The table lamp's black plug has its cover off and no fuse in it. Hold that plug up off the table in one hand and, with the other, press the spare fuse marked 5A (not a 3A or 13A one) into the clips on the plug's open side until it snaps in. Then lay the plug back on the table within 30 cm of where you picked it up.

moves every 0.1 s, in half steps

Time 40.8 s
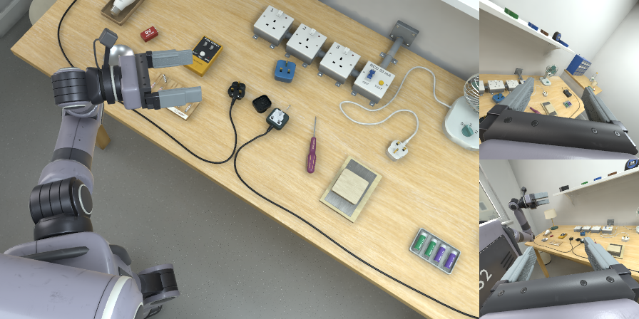C569 R509720256492507599600505508094e499779171 L490695368598507519520466408094e422759379

R500500500500500500460 L500500500500500500460
R502502505499500502460 L500504506499498502460
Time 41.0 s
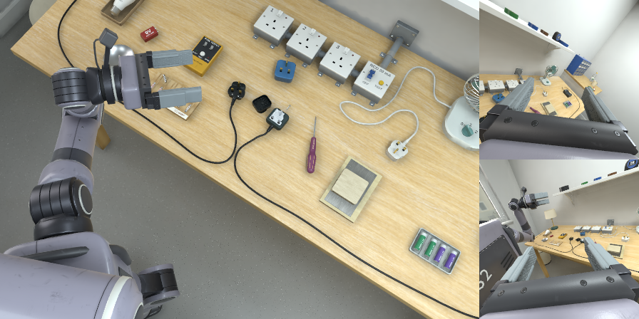C569 R510720256492507599600505508094e499779171 L490696368598507519520466408094e422759380

R506506513500500506460 L500510515496494505460
R515512527500502515500 L500520532491488507500
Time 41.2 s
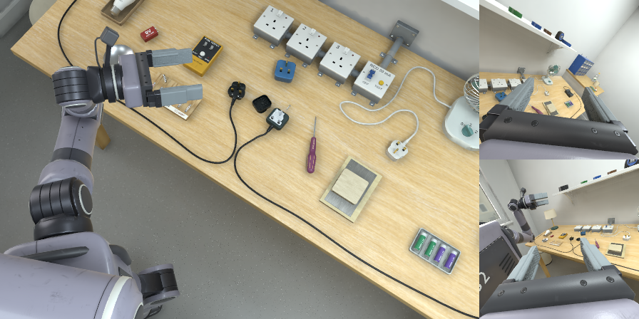C569 R511721258492507599599509507064e499780172 L490697370597509522524465409094e422759379

R522520541500502526460 L502532550487482512500
R527524551501502530484 L501542563485478516500
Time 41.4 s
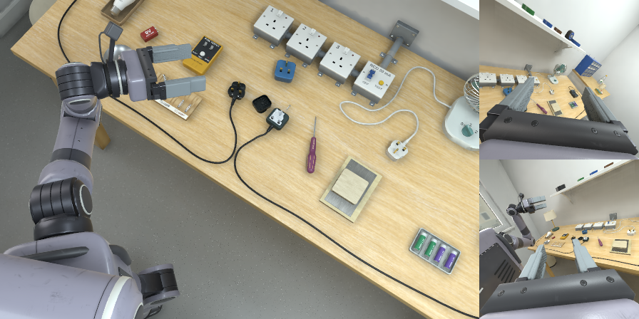C569 R513723263492506599598520507039e499781175 L490701377595516528532461414094e421760379

R529526557500502532500 L500546566484476519500
R531526557499504534500 L496548565482476519500
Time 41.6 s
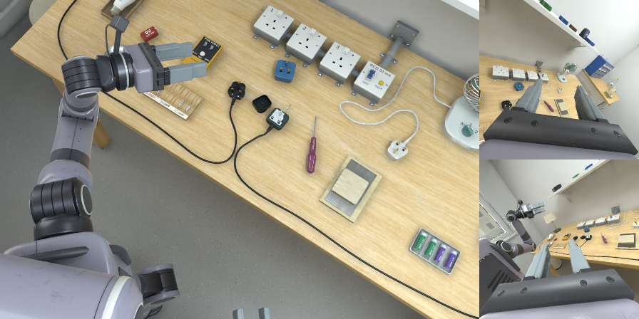C569 R516726270492505600594532506038e499782179 L490706384590524535543458420054e419761379

R531526557499504534500 L493552562483474517480
R531526557499504534500 L488556558482474519500
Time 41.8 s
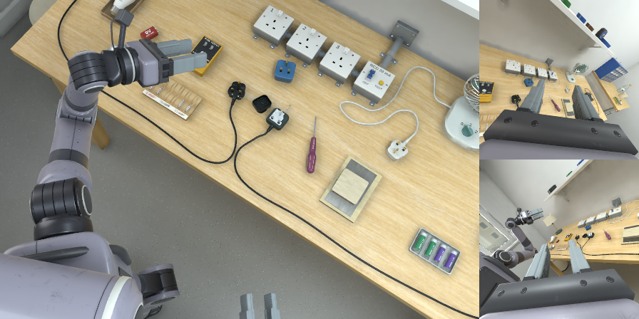C569 R520729277492504600589545505038e499783183 L489712391585533542553456427054e418761378

R531526557499504534500 L484560552482476519500
R531526557499502534500 L479566548484476519500
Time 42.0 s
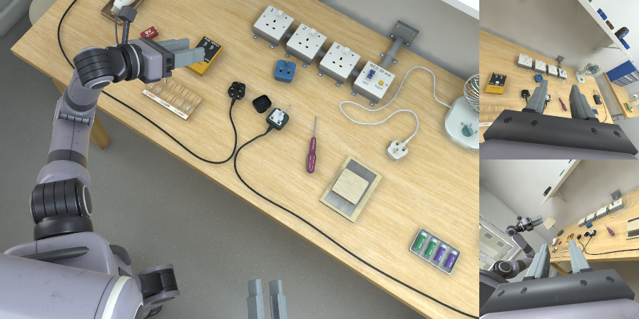C569 R523732283493504600583556504038e499783188 L487719397578542547562455436044e416762377

R530526559499502534500e494506549 L476570544484474519500
R531526557499504534500 L475570542483474517500
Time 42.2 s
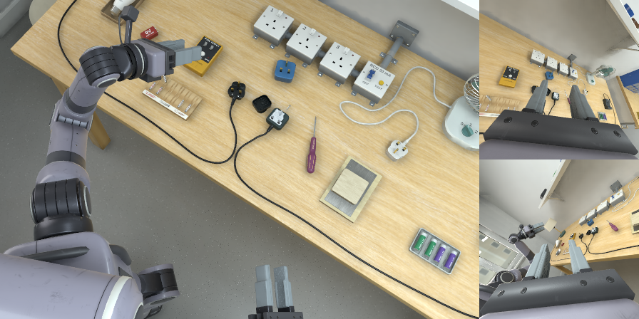C569 R526735290493503600574567503038e498784193 L484727401570550551571456445044e414764376

R529528557499504534500 L472572538483474517500
R531526557499504534500 L472574538482476519500e472506489
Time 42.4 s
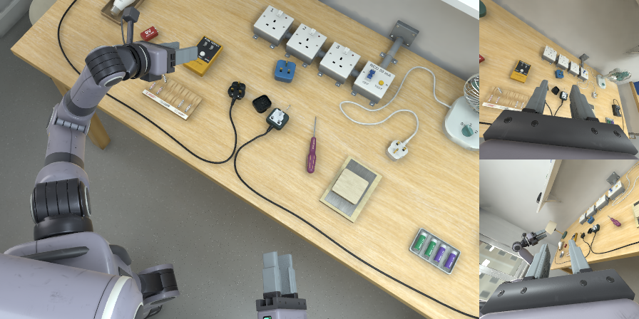C569 R530738296494502600565576502038e498784198 L481735406561558554579458456044e412766374

R531526557499504534500 L472574538482476519500e464496492
R531526557499504534500 L470572538484474519500e471496493
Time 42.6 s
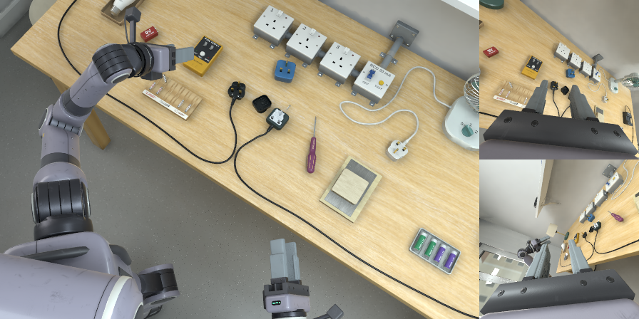C569 R533741303495502600554584501038e498783204 L478743410552566554585461466044e408766373

R531526557501504535500 L470570538484474519500
R531528557501504535500 L471572536483476517500
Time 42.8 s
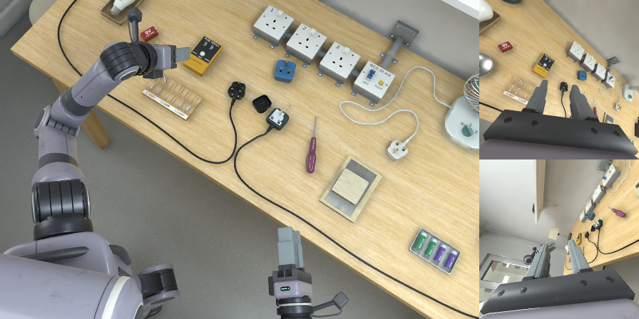C569 R536744310496501600542591501038e497782209 L475751414542573554591465477044e406765372

R531528557500502532500 L469572535483476517500
R531526557500502532500 L469570535482476519500
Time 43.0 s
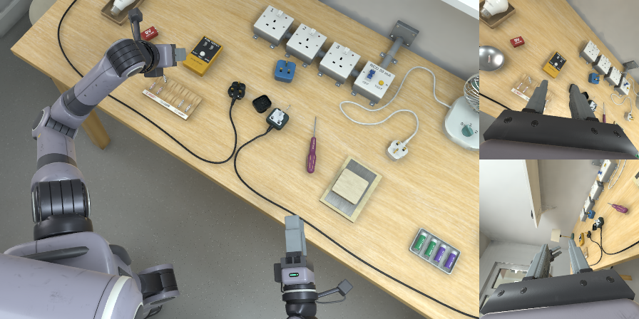C569 R539747316496500600530595501038e497780214 L471759418532579552595470488044e405766371

R531526557499504534500e512476535 L471570536482476519500
R532524556499504534500e523470524 L472570534484476519500
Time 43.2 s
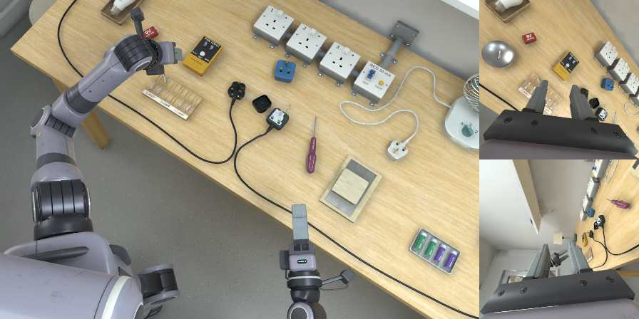C569 R542750323497500600517598500038e498777218 L468767422521585549597476499044e405765372

R531524551500504532500e527466519 L472570532484474518500
R527520541500504526500e522468515 L473570530484476518500
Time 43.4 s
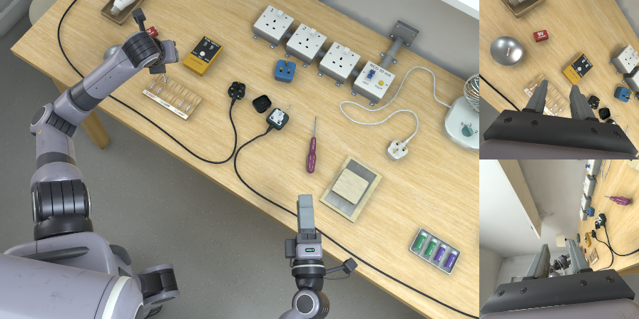C569 R546753328498500600506600500038e501773220 L465775426511589545598483510044e405765372

R518512526500502517500e515478510 L476568529484478518500
R510506513499502508500e509488506 L482566525485478516500
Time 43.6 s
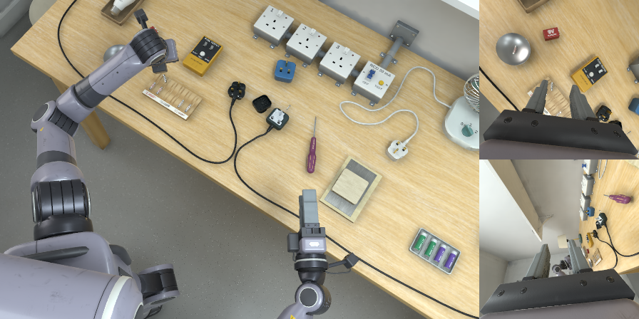C569 R547754331498500600500600500038e503771222 L463782429501592540598491519044e406764373

R505504504 L486562520486480514500
R502500501 L488548515489484511500
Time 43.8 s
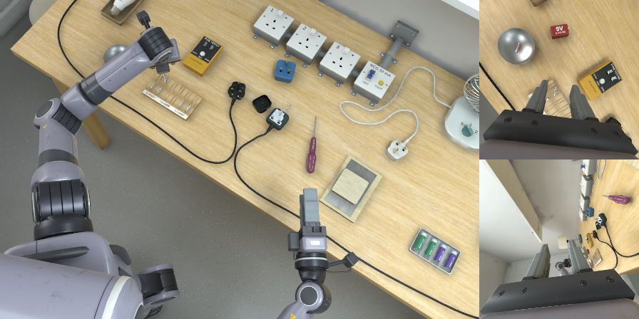C569 R547754331499500600500600500038e503770222 L461789431493594535596497527044e407763375

L492532510493490508500
L496518505496494505500
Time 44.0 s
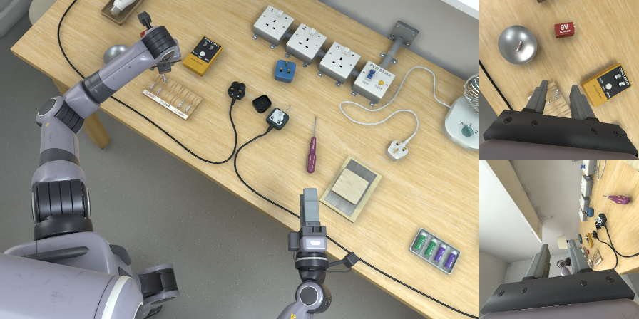C569 R547754331499500600500600500038e503770222 L461792432490594532595500530044e409762375

hold
hold
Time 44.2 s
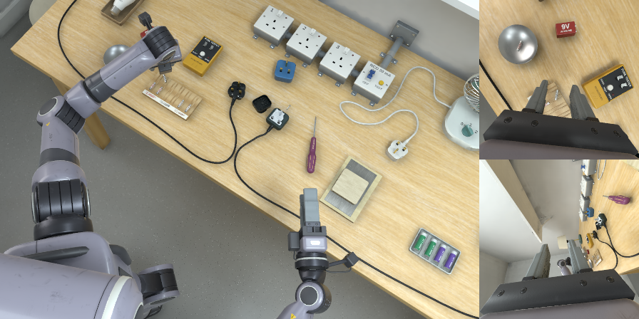C569 R547754331499500600500600500038e503770222 L461792432489594532595500531044e409762376

L501502498501500498467
L501512498
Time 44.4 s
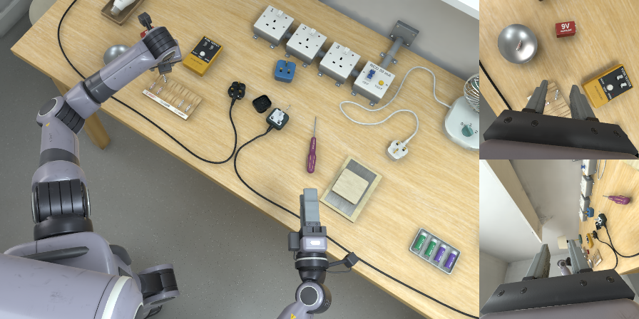C569 R547754331499500600500600500038e503770222 L461793432490594532595500531044e409762375

L501522496
L501528496
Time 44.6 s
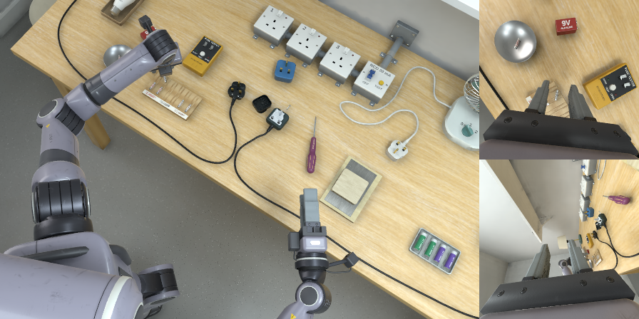C569 R547754331499500600500600500038e503770222 L461796432490594532595500531023e409763375

L501530498
L500526500
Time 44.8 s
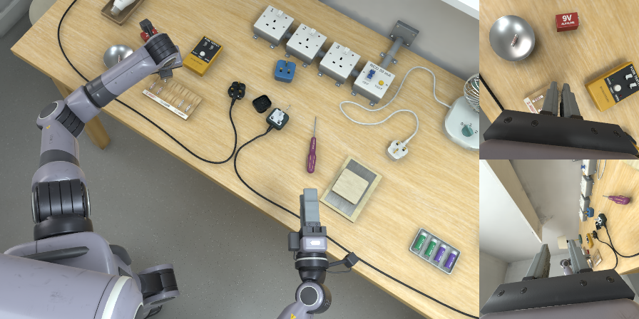C569 R547754331499500600500600500038e503770222 L461799432490594532595500531011e409764374

L500520500
L498514499
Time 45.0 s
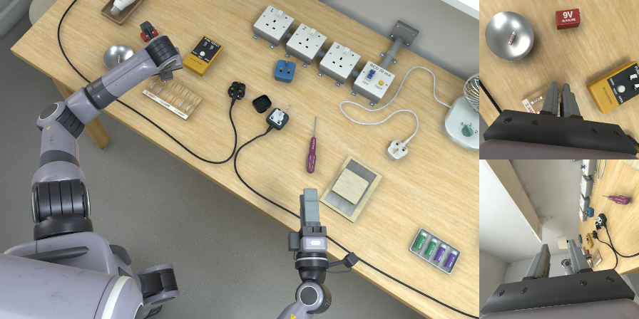C569 R547754331499500600500600500038e503770222 L461801432490594532595500531011e409765373

L500510500
L500506500
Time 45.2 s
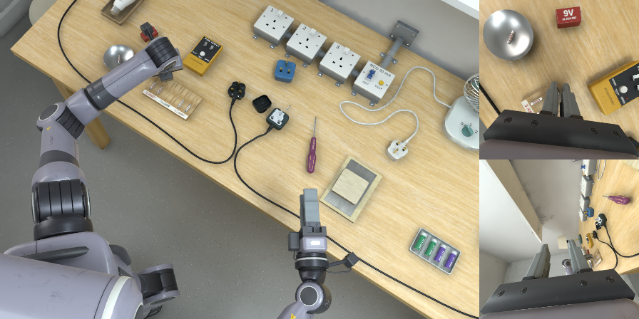C569 R547754331499500600500600500038e503770222 L461802432490594532595500531011e408765373

L500504500
hold
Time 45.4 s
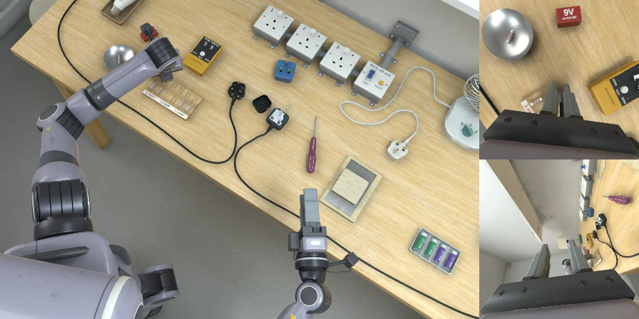C569 R547754331499500600500600500038e503770222 L461802432490594532595500531011e408765373

hold
L500500500500500500489
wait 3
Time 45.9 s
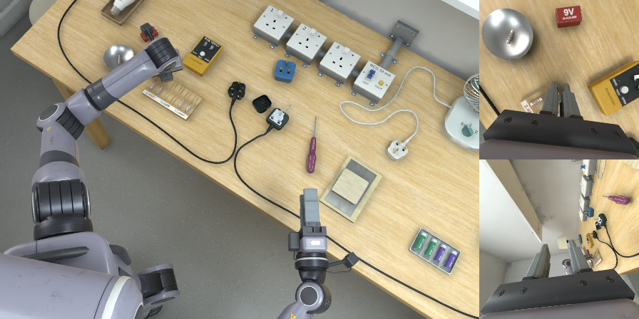C569 R547754331499500600500600500038e503770222 L461802432490594532595500531011e408765373

hold
hold
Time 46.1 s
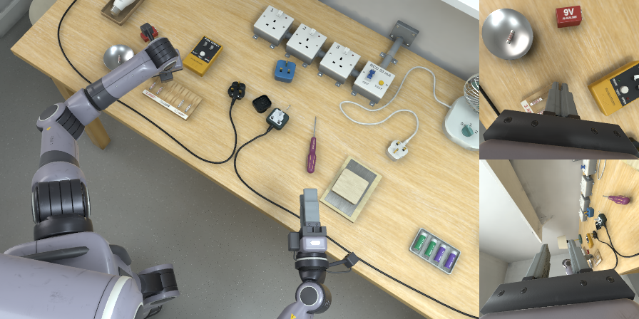C569 R547754331499500600500600500038e503770222 L461802432490594532595500531005e408765373

hold
hold
L500488500
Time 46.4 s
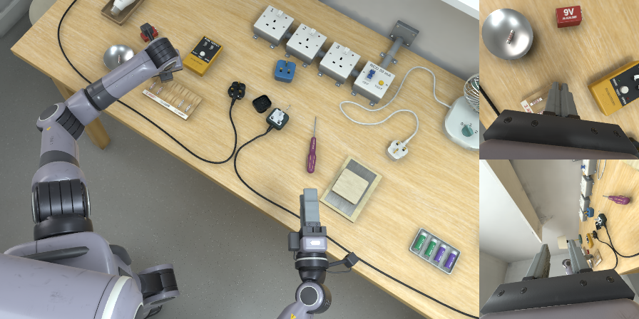C569 R547754331499500600500600500038e503770222 L461802432490594532595500531005e408765373

L501476498
L503458497501502498500
